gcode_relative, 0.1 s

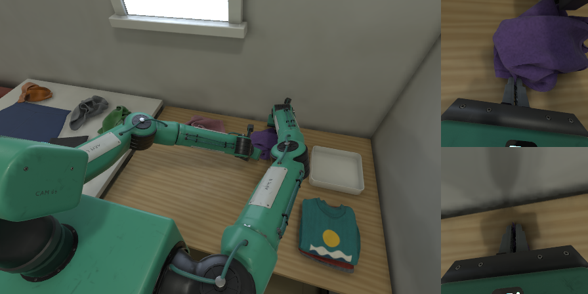R 886 -297 15, 43 0 -91, 0 -100 0, 6. L 704 -202 16, 55 -15 -82, -26 -97 0, 3. Base. Camera 35 -288 871, 60 22 -77, 28 -96 -5

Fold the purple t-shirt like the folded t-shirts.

T1 G91 G1 X-3.7 Y-0.3 Z10.6 A0.0 B0.1 C0.0 S7.1
T2 G91 G1 X-2.6 Y3.7 Z10.7 A0.0 B0.5 C0.5 S0.0
